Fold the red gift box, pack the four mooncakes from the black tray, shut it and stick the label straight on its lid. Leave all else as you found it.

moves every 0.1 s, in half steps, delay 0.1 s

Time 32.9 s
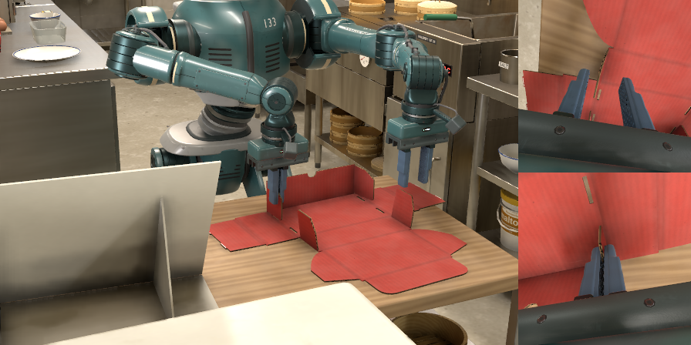C521 R508659626498600504411500455002e438589642 L571647618498600503411500455036e573597692

L498558501
L498550501500500500493
L496530500
L496510497
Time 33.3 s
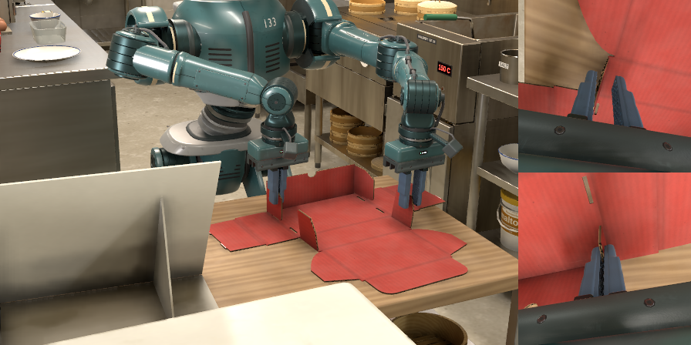C521 R508659626498600504411500455002e438589642 L570659618498600503411500454020e574603692

hold
hold
L500500500500500500480
hold
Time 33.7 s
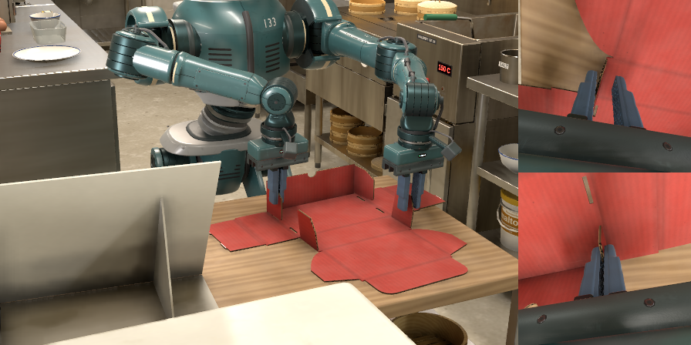C521 R508659626498600504411500455002e438589642 L570659618498600503411500454015e574604692

hold
hold
L500500500497500499500
L497496504487500493500
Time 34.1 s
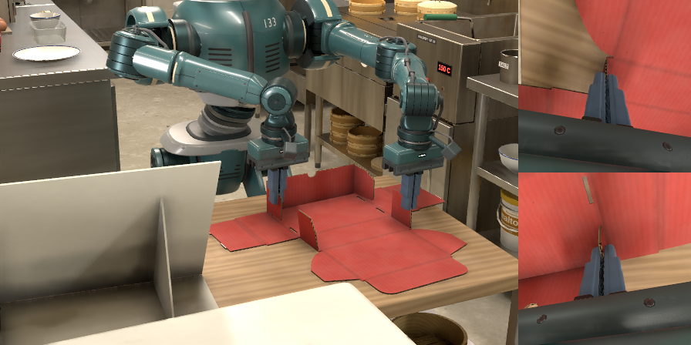C521 R508659626498600504411500455002e438589642 L569659618498600503411500454002e574604692

L496492509478500489500
L495490512475500486500
L494490514471500483500e559488546
L494490514467500483500
